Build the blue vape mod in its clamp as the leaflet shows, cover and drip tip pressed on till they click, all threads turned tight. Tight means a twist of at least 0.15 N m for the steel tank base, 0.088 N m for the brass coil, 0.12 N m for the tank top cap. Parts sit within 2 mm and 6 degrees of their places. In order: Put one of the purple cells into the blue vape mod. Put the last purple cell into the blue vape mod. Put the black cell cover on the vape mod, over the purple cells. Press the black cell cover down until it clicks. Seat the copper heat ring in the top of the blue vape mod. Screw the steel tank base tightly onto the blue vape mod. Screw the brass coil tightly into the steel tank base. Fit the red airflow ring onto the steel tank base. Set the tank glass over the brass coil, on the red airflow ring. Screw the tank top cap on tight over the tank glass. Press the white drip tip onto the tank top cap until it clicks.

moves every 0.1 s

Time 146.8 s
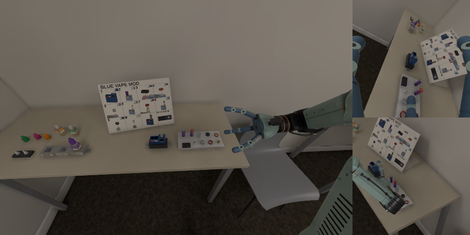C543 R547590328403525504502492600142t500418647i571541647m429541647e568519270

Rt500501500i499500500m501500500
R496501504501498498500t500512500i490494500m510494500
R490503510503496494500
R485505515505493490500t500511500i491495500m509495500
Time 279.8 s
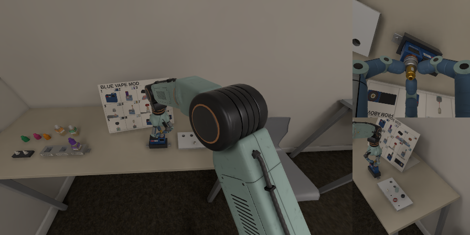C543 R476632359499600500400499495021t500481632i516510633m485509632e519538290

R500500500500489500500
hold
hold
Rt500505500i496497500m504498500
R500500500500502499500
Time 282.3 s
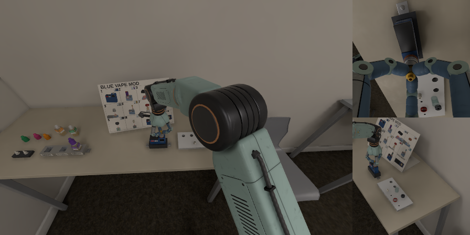C543 R476632359500600500567500574009t500488632i510504632m489508632e519538289

R500500500500530500500
R500500499500530500500i488497492
R500500499500530500500
R500500500500528500500t500508495i485498490m510488490
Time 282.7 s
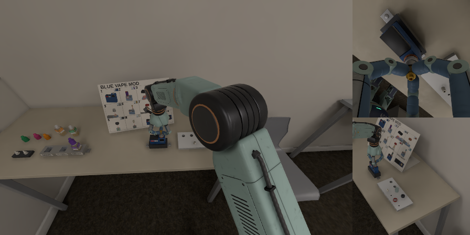C543 R476632359500600500593500536009t500488631i512503632m491509632e519538289

R500500500500521500500t500510493i483497488m511486488
R500500500500500500500t500511493i481497487m512485487
Ri480497486
Rm512484487
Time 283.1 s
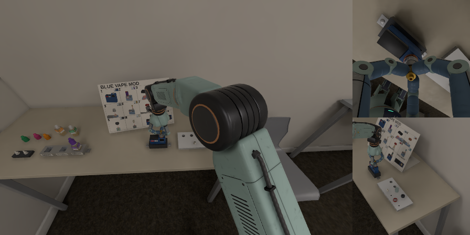C543 R476632359500600501596500527009t500488632i512503632m491509632e519538289

Ri481497486m512484486
hold
Rt500510493i482496487m513485487
Rt500505497i491498495m507493495
Rt500499500i500500501m500500501
Rt500497500i502501500m498501500
Rt500495500i504502500m496502500
Rt500494500i506505499m493502499
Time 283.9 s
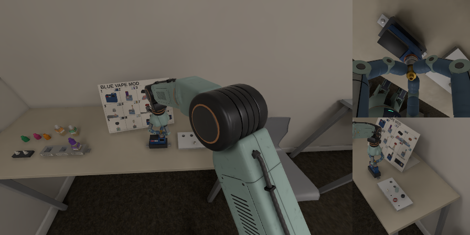C543 R476632359500600500596500527015t500484632i514504632m489511632e519538289

Ri505506500m493501500
Ri503505501m495500501
Rt500499501i500503501m498499501
hold
Rm500499500
hold
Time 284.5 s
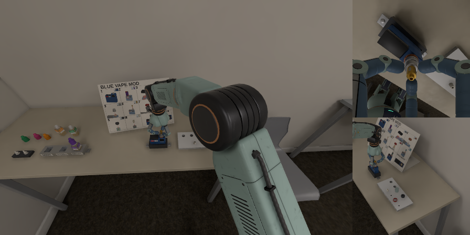C543 R476632359500600500596500527024t500480633i517510633m483511633e519538290

hold
R501489500500498500500t500493500i506503500m494503500
R504478500502496500500
R519478499509489502500
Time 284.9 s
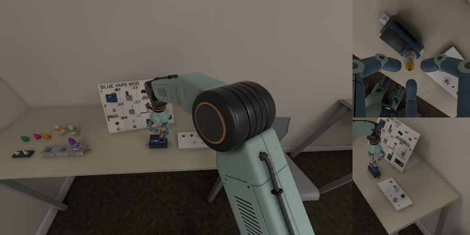C543 R477627359500600502595500530032t500475633i521512633m479512633e520536288

R535485499515481503500
R542495498520478502500
R541505499523477500500
R538509499522475498500
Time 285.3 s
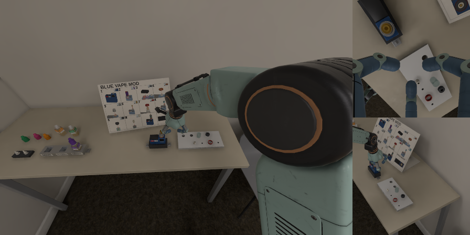C543 R495625360491594532579487560038t500473633i523513633m477513633e532522275

R537511499520474495500
R539512499515473492500
R541512500510472488500
R541512501505471486500
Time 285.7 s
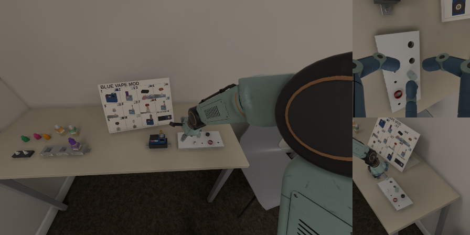C543 R512630360487588546545464582038t500473633i523513633m477513633e540517269

R539512502500472485500
R538511503494473485500
R537511503488473485500
R536512503483474486500
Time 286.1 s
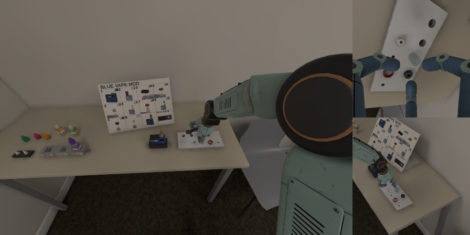C543 R529635361490595530501470595038t500473633i523513633m477513633e544520274

R535514503480475487500
R535519503481476489500
R533523503483478492500
R523524501489484495500
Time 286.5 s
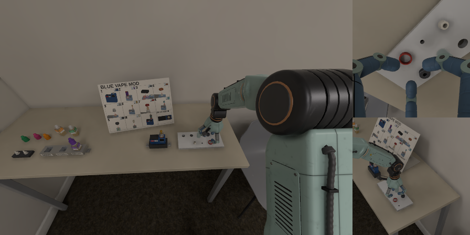C543 R544644361499600502465498594038t500473633i523513633m477513633e547529288

R511521500496490498500
R504512500499495499500
R501504500
hold
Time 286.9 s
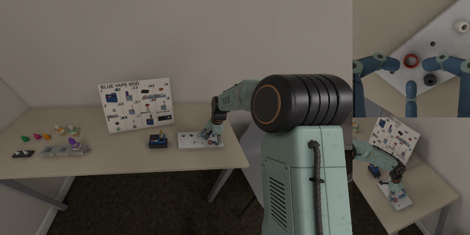C543 R546649361500600500458500591038t500473633i523513633m477513633e548533292

hold
R500504500
R500509500
R501513500
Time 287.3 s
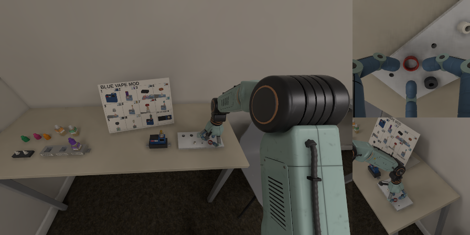C543 R546651361500600500459500591038t500473633i523513633m477513633e548534293

R501515500
R500512499
R500508499
R500504500
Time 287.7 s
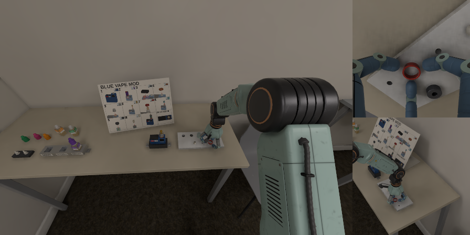C543 R546656361500600500459500591037t500473633i523513633m477513632e548536295

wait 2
Rt500507500i496498500m504498500
hold
Ri496498500
Rt500503500i496498500m504498500
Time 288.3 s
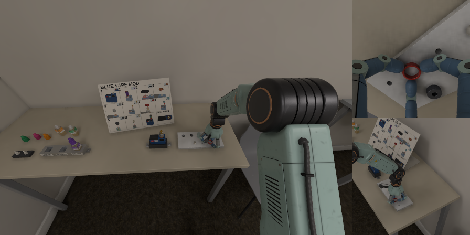C543 R546656361500600500459500591029t500479633i520511632m480512632e548537295

Rt500502500i496498500m504498500
Rt500502500i496498500m504498500
Rt500499500i499500500m500499500
Rt500504497i493496496m507496496
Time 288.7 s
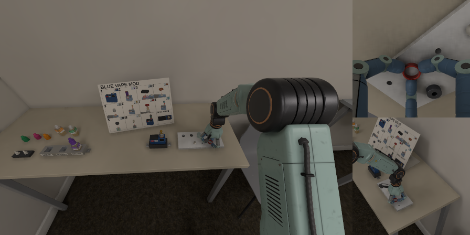C543 R546656361500600500459500591025t500480633i518510633m482510633e548536295

Rt500509493i487493490m513492490
Rt500512492i483490487m517491487
Ri484491488
Rm516492489
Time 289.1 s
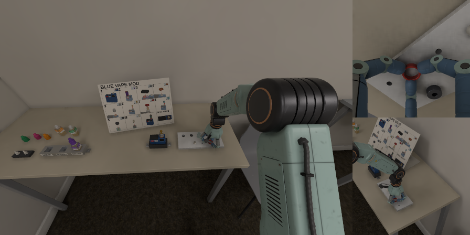C543 R546656361500600500459500591022t500482631i517509631m483509631e548537295

hold
hold
R496492500
R491483500
R480477500
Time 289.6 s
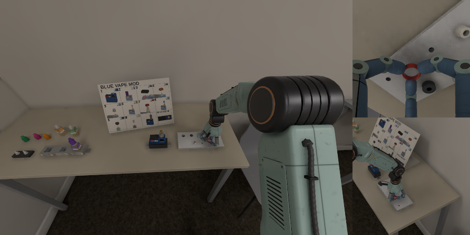C543 R543651361500600500459500591022t500482631i517509631m483509631e547535294

R468475499
R460476499
R458478499
R456478500
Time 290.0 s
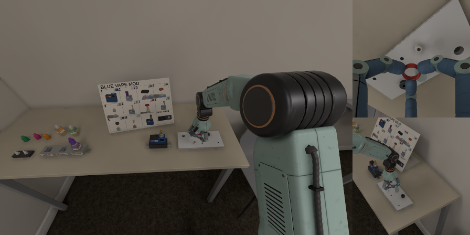C543 R526641360500600500459500591022t500482631i517509631m483509631e541531289

R456479499
R455480499
R455479499
R456480500
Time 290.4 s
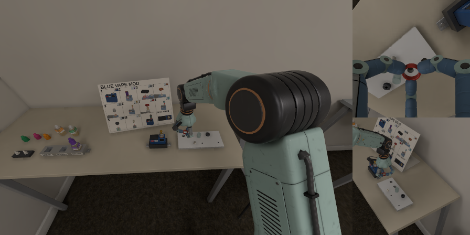C543 R508632360500600500459500591022t500482631i517509631m483509631e533530287

R456480500
R455481499
R455483499
R457490499
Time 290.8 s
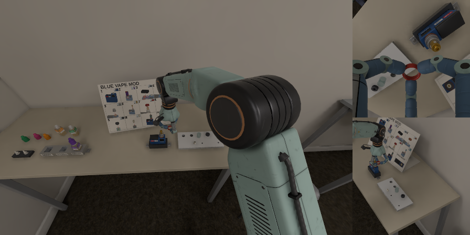C543 R486623359500600500459500591022t500482631i517509631m483509631e526532286

R461497500
R474506500
R488512500
R496509500
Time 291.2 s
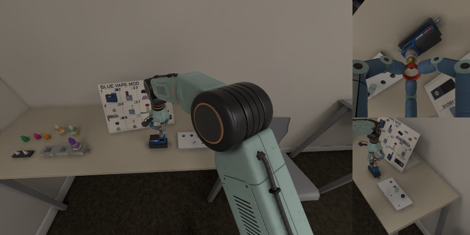C543 R476626359500600500459500591022t500482631i517509631m483509631e520537288

hold
hold
hold
R501501500
R501502500
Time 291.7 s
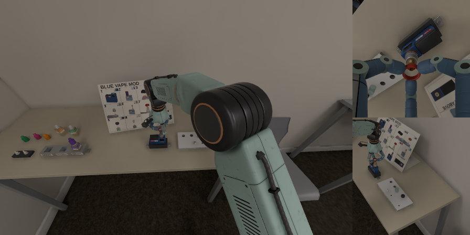C543 R476627359500600500459500591022t500482631i517509631m483509631e519537288

R501503500
R500505500
R500505500
R500505500
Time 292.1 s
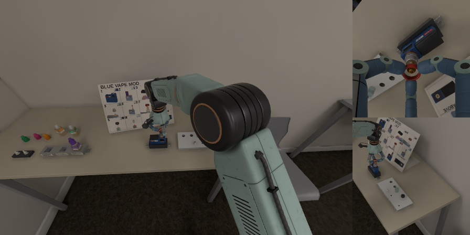C543 R476629359500600500459500591022t500482631i517509631m483509631e519537289

R500505500
R500505500
R500505500
R500505500
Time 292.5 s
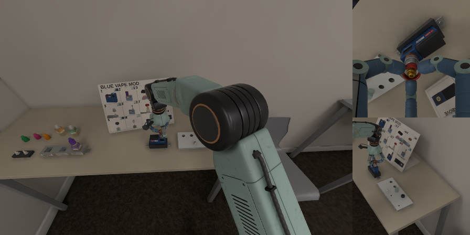C543 R476631359500600500459500591022t500482631i517509631m483509631e519538289

R500505500
R500505500
R500505500
R500505500
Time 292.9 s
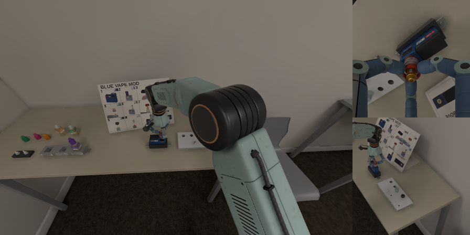C543 R476633359500600500459500591022t500482631i517509631m483509631e519539290

R500505500
R500505500
R500505500
R500504500
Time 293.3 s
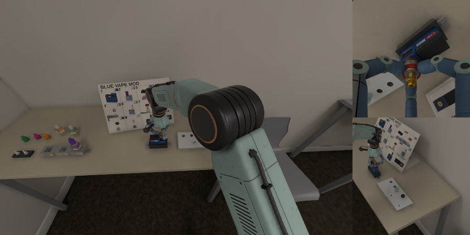C543 R476635359500600500459500591022t500482631i517509631m483509631e518539290

R500503500
R500502500
R500503500t500510494m516492488
hold
hold
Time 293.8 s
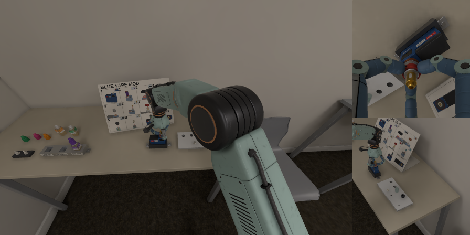C543 R476636359500600500459500591022t500482631i517509631m483509631e518540291

R500500500
hold
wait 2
Rt500506497i490494494m510495494
Rt500501499i498499499m502499499
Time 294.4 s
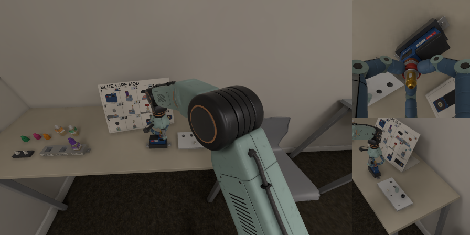C543 R476636359500600500459500591022t500481632i517509631m483509631e518539291

Rt500498500i501501500m499501500
Rt500496500i503502500m497502500
Rt500493500i505503500m495503500
Rt500493501i506504501m494504501
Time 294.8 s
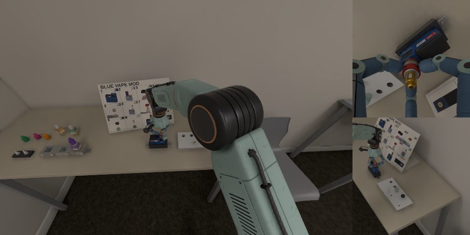C543 R476636359500600500459500591031t500476632i521511632m480511631e518539291

Rt500496501i504503501m496503501
Rm498501501
Ri500501500
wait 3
R500491500t500501500i499499500m502499500
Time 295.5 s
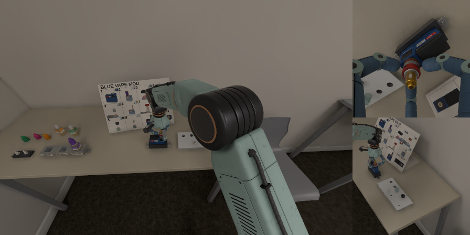C543 R476636359500600500459500591037t500473633i523513632m477513633e518539291

R502480500501500500500t500504498i496497498m505498498
R509473502506500502500t500502499i498499499m502499499
R519472503512500504500t500500501i500500501m499500500
R527484504517500505500t500499501m498501501
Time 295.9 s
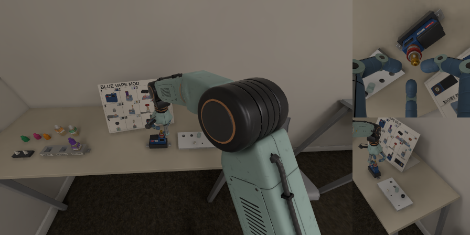C543 R480625360497600509459490591032t500476632i521512631m479512632e524531284

R531499505521500506500t500499501i501501501
R533508506523500507500
R536511506522500507500
R541515508515500505500
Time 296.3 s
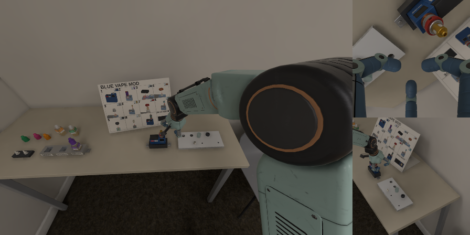C543 R495627364487591540462458582035t500475633i522513633m478513632e534521274

R545518510507500502500
R545519512496500498500
R541518512485500495500
R535516512479500494500
